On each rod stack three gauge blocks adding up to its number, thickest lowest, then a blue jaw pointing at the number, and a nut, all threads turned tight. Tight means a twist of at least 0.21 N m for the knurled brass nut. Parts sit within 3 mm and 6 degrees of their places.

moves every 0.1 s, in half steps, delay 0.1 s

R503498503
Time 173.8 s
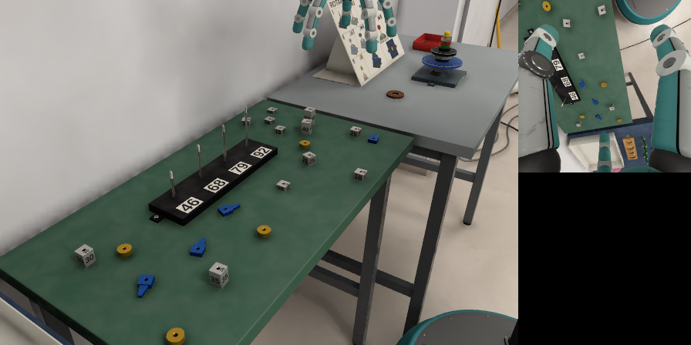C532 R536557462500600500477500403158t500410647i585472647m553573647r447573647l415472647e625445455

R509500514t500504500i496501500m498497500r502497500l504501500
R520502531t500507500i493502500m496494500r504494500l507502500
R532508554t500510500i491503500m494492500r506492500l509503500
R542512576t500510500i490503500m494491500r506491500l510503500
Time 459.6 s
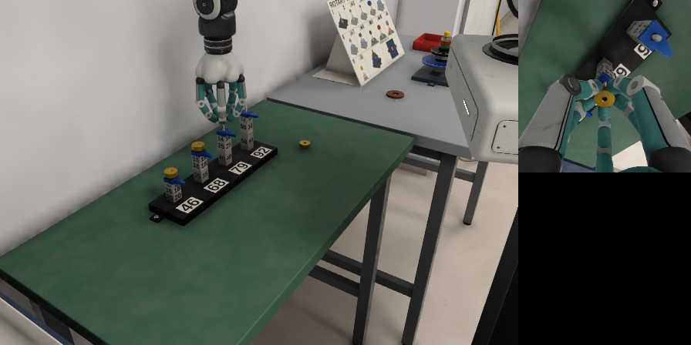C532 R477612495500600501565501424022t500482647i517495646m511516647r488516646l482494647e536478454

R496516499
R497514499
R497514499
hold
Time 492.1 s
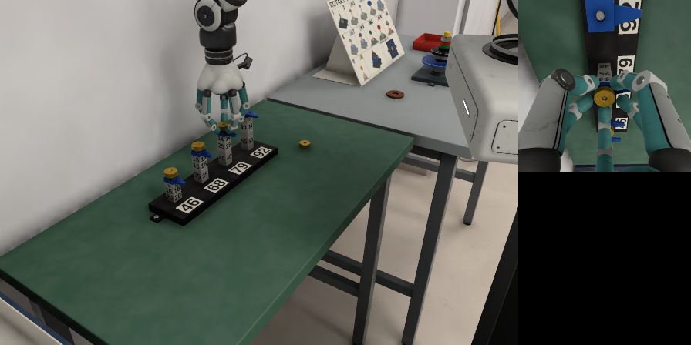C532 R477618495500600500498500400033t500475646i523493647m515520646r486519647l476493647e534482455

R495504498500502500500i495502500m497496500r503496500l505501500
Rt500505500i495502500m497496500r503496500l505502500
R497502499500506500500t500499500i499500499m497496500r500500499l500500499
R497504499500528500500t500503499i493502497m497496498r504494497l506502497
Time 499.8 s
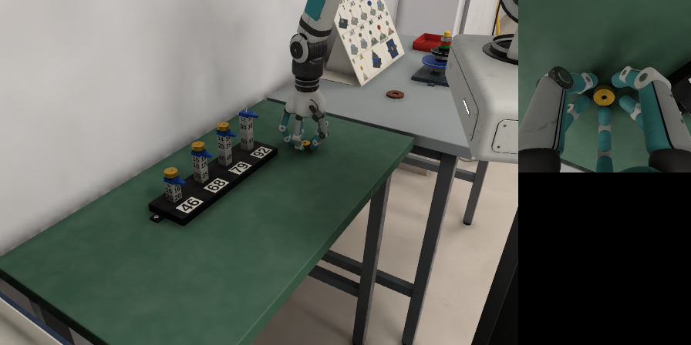C532 R527645521500600499428500569042t500472647i527491647m517523646r483524646l472491646e551491481

R497502497
hold
Rt500502500i498501500m499499500r501499500l501500500
Rt500506500i495502500m497497500r503496500l504501500
Ri495502500
Rt500506500i495502500m497497500r503496500l504501500
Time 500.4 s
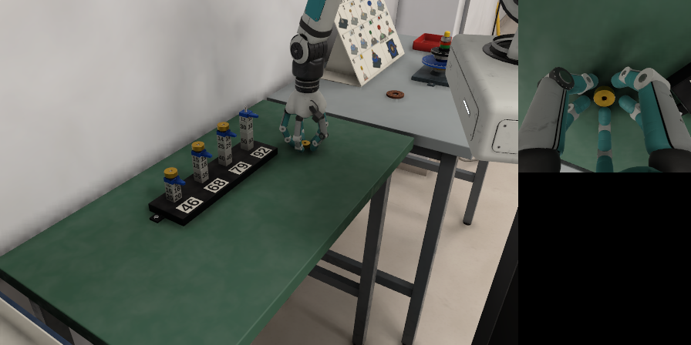C532 R527645521500600499428500569039t500474647i526491647m517522646r484523647l473491646e551491481

Rt500506500i495502500m497496500r503496500l504502500
Rt500506500i495502500r503496500l504502500
Rt500506500i494502500m497496500r503496500l505502500
Rt500501499i494502499m497496500r501498500l505501500
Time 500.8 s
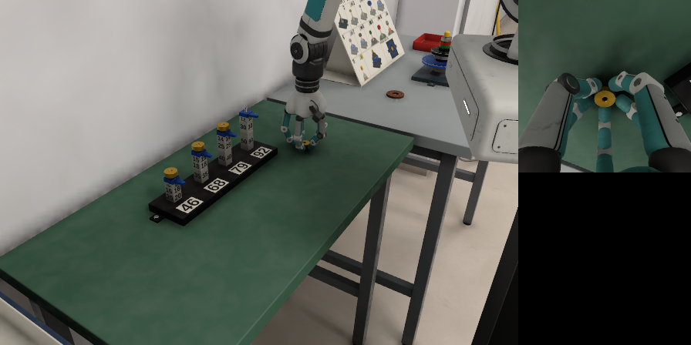C532 R528645521500600499428500569027t500481647i520494647m513518647r487518647l478493647e551491481

Ri499500499m500499500r500500499l505501500
Rt500504498i497501498m499498499r502497498l502500499
Rt500510496i489504494m494492495r507491495l509503495
Rt500515494i482506490m490486491r511485491l515505491
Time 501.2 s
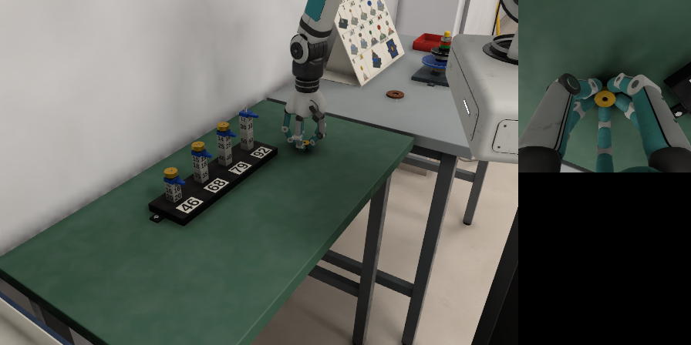C532 R527645521500600499428500569026t500481647i519494647m513518647r487518647l481494647e551491481

R497500499t500513494i483505491l514505492
R497484499
R497464497502494499500i485505492
R490448497502462499500
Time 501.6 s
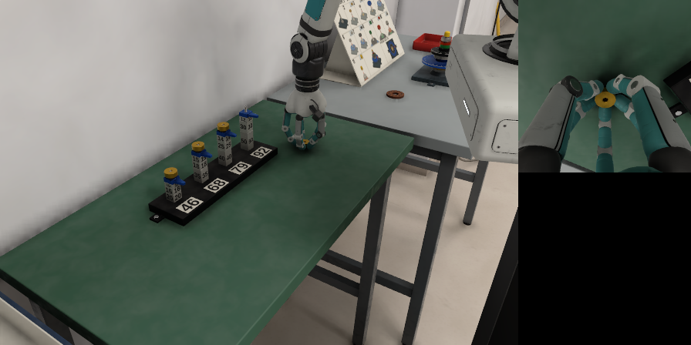C532 R528644522500600499428500569023t500484647i517494646m512517647r488517647l482494646e551490481

R483442495500426500500
R472438493499404498500i484506491m491485491r510484491l514505492
R465436491499396498500t500514492i482506489m490483489r511483489l516506490
R459438492499394498500t500515492i480507488m488482488r512481488l518506489
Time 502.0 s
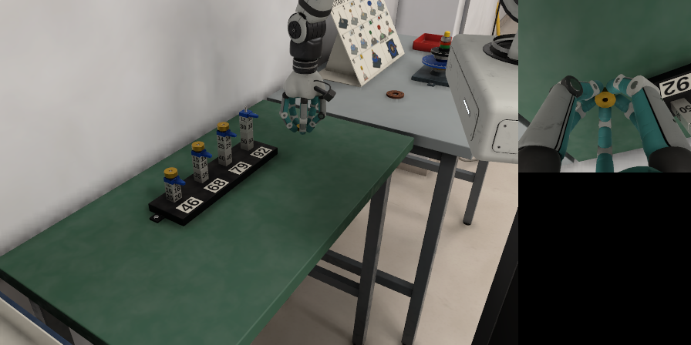C532 R525631521500600500404500529023t500484647i517495647m512517646r488517647l482494646e553481475

R456440490500394500500t500516491i479507487m488481487r513480487l519507488
R452444490500394500500
R447446489500394500500
R440452488500394500500
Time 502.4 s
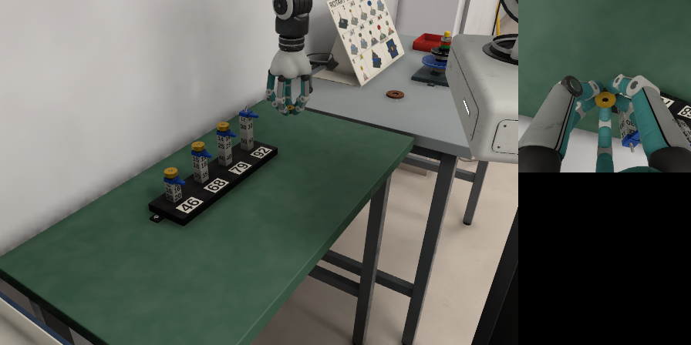C532 R516617519500600500412500452022t500484647i517494647m512517646r488517647l482494646e553474468

R438458486499394498500
R433468486499394498500
R429478485500394500500i480508487r512481487
R431488485500394500500
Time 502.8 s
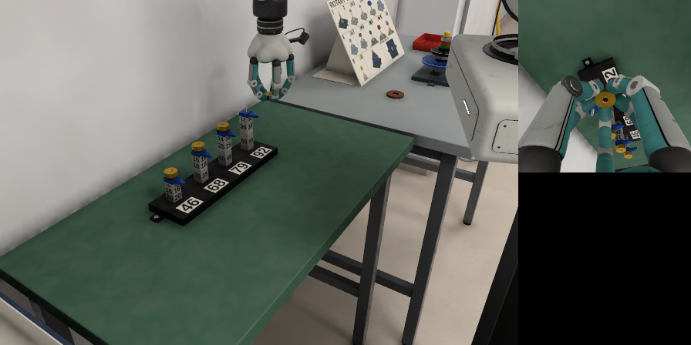C532 R503607516500600500473500404022t500484647i517494647m512517646r488517647l482494646e550472463

R440496488500398500500
R456510490500420500500
R472518493500448500500
R486514497500474500500
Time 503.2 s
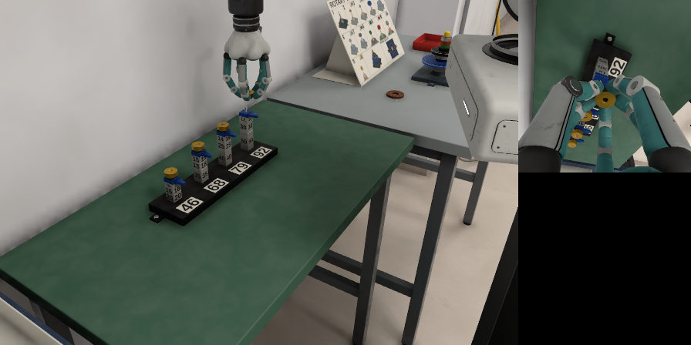C532 R491606514501600500543500410022t500484647i517495647m512517646r488517647l482494646e545475461

Rt500513493i483508490m490483490r511483490l515507491
R497502499501500502500t500511494i486507492m492486492r509486492l512506493
hold
Rm492485491r509485491
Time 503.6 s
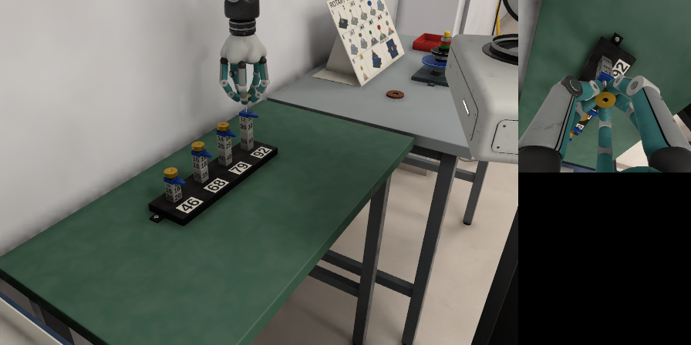C532 R490608514500600500553500415023t500484647i517495647m512517647r488517647l482495646e544476462

R497504497
R496512499
R494520502
R494520502
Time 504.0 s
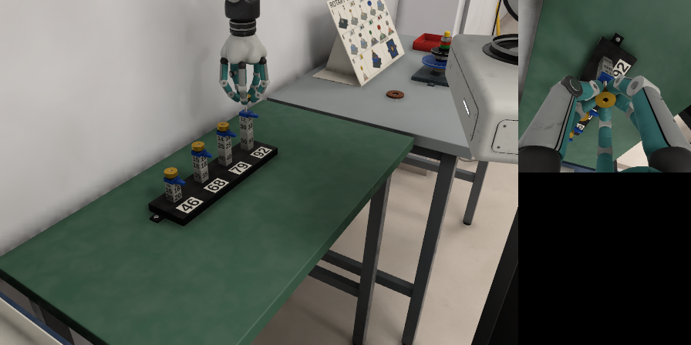C532 R489608514500600500553501415023t500484647i517495647m512517647r488517647l482495646e543476462

R496516499
R497514499
R497514499
Rt500512494i485507491m490484490r510484490l513506492
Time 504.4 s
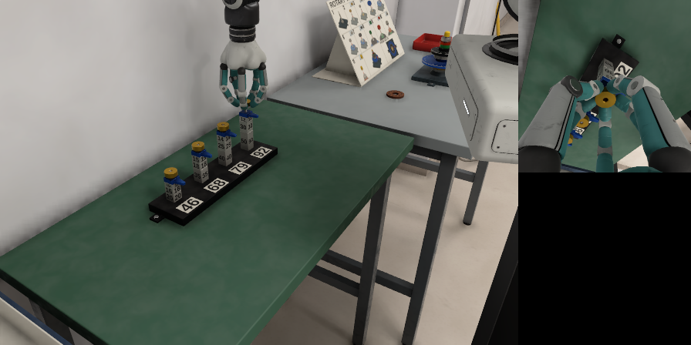C532 R489612514500600500553500415023t500484647i517495647m512517647r488517647l482495646e542479463

Rt500511494i486507492m491485491r509485491l512506493
hold
hold
R495506498
R495508498
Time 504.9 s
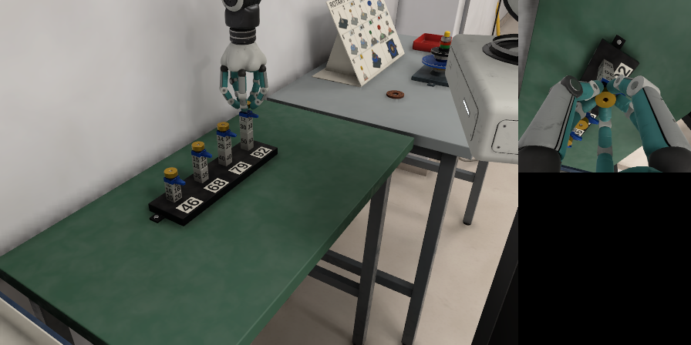C532 R489613514500600500553501415023t500484647i517495647m512517647r488517647l482495646e542479463

R497510497
R497510497499504498500t500512493i484507490m490483489r511483489l514506492
R497508499499528498500t500514493i482508489m488482488r512481488l516507491
R497506499500558500500t500515492i480509487m487480486r513479486l518507489
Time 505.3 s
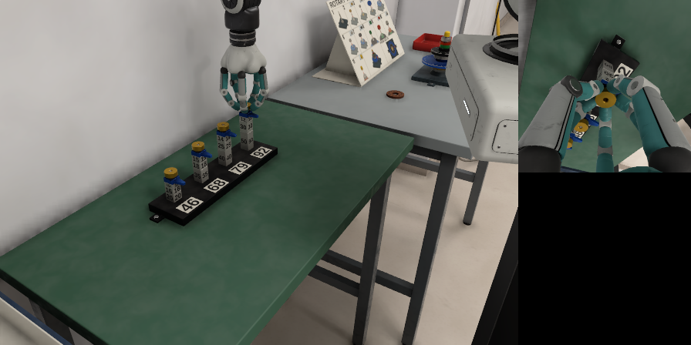C532 R489614514500600500550500413023t500484647i517495647m512517647r489518647l482495646e541480463

R497506499500582500500r512479486
R497506497500598500500m487481486
R497506497500606500500
R499506496500608500500
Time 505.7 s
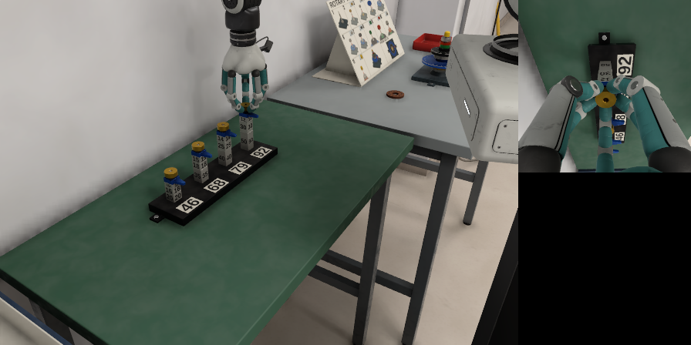C532 R490614514500600500489500401022t500484647i517495647m512517646r489517647l483495646e541480464

R497506497500606500500
R497506497500606500500
R497506497500608500500
R496506495500608500500
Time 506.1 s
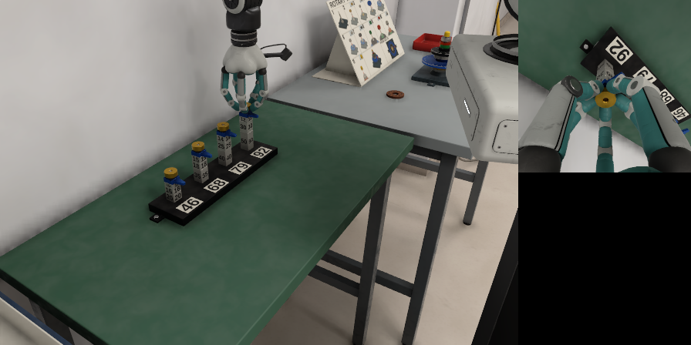C532 R490614514500600500422500438022t500484647i517495647m512516646r489517646l483495646e542480464

R496506495500606500500
R496506495500606500500
R494506496500606500500
R494506496500606500500
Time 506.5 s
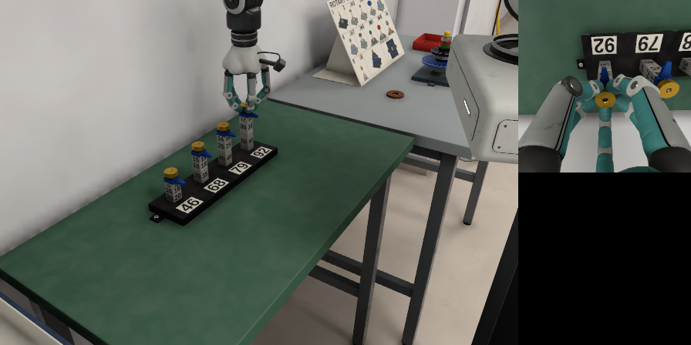C532 R490614513500600500401500512022t500484647i517495647m512516646r489517646l482495646e542480463

R494506496500608500500
R494506496500608500500i481511487r512480487
R494506496500606500500
R495506498500606500500
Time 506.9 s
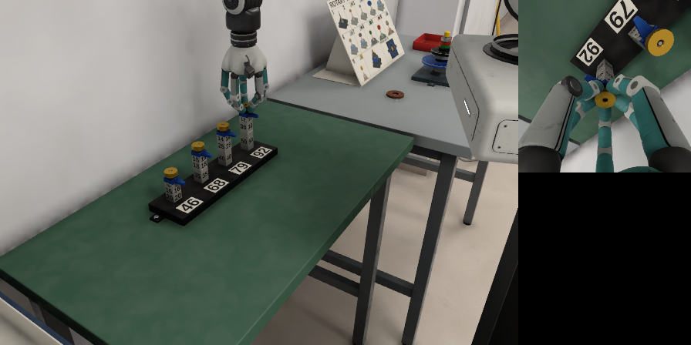C532 R490614513500600500439500579022t500484647i517495646m511517646r488517647l482495646e542480463

R493506498500606500500
R493506498500608500500
R493506498500608500500
R493506498500606500500
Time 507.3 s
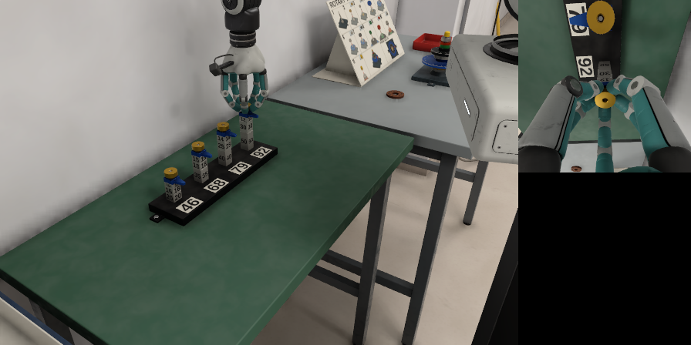C532 R489614513500600500513500599022t500484647i517495646m511517646r488517647l482495646e541480463

R493506498500606500500i481509488
R496506499500606500500
R496506499500606500500
R496506499500608500500
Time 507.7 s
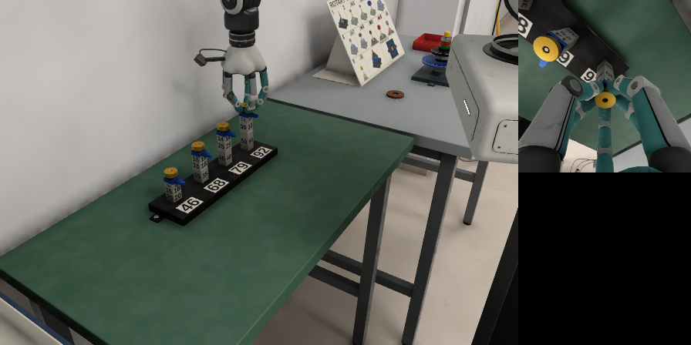C532 R489614513500600500579500561022t500484647i517495646m511517646r488517647l482495646e541480463

R496506499500608500500
R496506499500606500500
R496506499500596500500l517509489
R496506499500582500500
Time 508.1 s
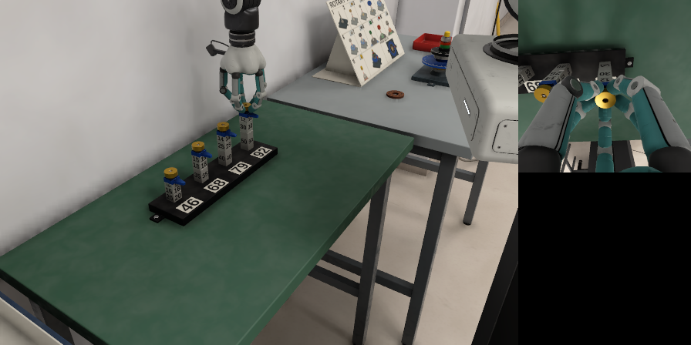C532 R489614514500600500599500488022t500484647i517496646m511517646r488517647l482495646e541480464

R495506498500556500500
R495504498502526499500
hold
hold
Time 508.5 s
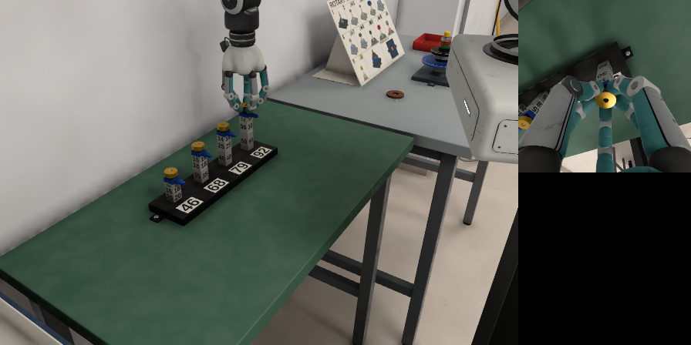C532 R489614514500600500590500456023t500484647i517495646m512517646r489518647l482496646e541480464

Rt500514492i482509489m488481487r511480487l516507490
R495506498t500507497i491504496m494490495r506490495l508503496
Rt500499500i499500500m500499500r500499500l501500500
Ri501500500m500501500r500501500l499500500
R497506497500494500500t500499500
R497506497499472498500i501500499m500500499r499500499l499500499
R497506497499444498500t500498499m501500499r499500499l498499499
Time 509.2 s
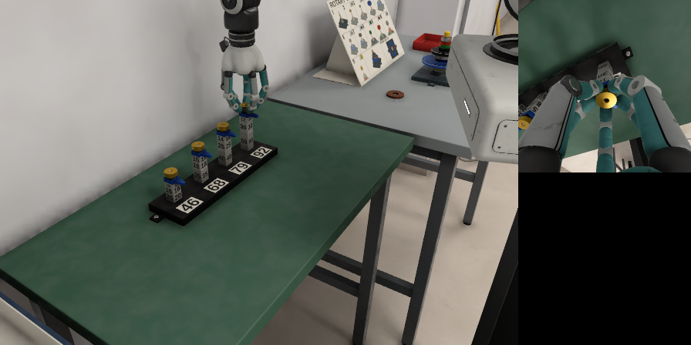C532 R489614514500600501590501457027t500483647i519495647m513520647r488520647l481495646e541480463

R496504495500420500500t500494499i505498499m503503499r497503499l494498499
R496502495500404500500t500491500i505497500m504504500r497504500l493497501
R499502496500396500500t500494500m503503500r497503500l496498501
R499502496500394500500m501501500r499501500
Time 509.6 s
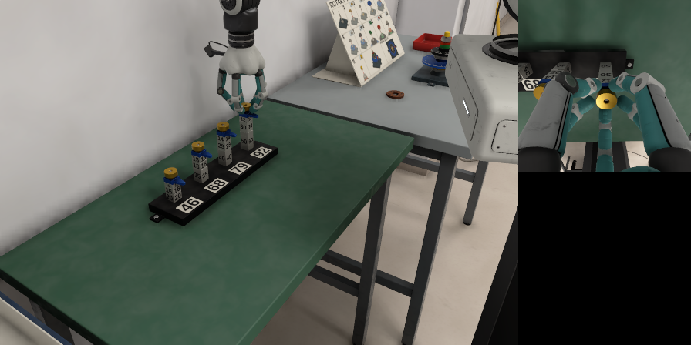C532 R489614513500600501599500511034t500478646i522494646m515522646r485522646l477494645e541480463

R499502496500396500500m500499500r500498500l502500501
R499502496499396498500m499498500r501497500
R499502496499394498500m498497500l501500500
R497502497500394500500r501498500
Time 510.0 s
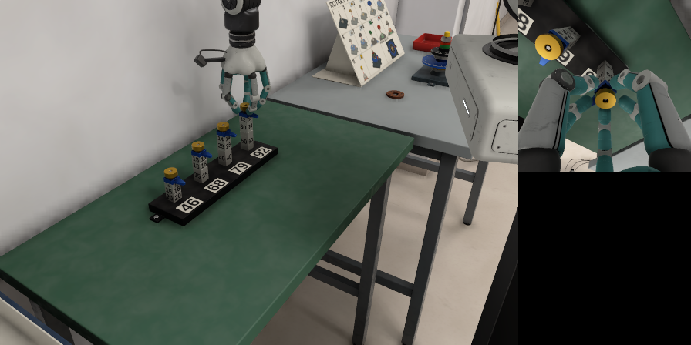C532 R489614513500600500563500578037t500475646i524492647m516522646r484522647l476493647e541480463

R499502498500396500500
R499502498500396500500
R499504498500396500500
R499504498500396500500
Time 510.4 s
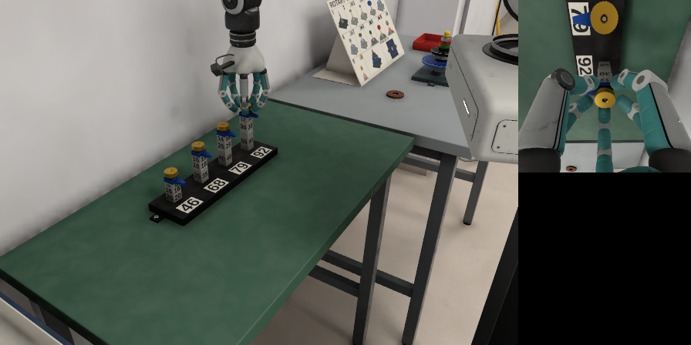C532 R489614513499600500489500599034t500475646i524492647m514520646r485520647l476493646e542479463

R500504500499394498500
R498502501499394498500
R498502501500396500500
R498502501500396500500
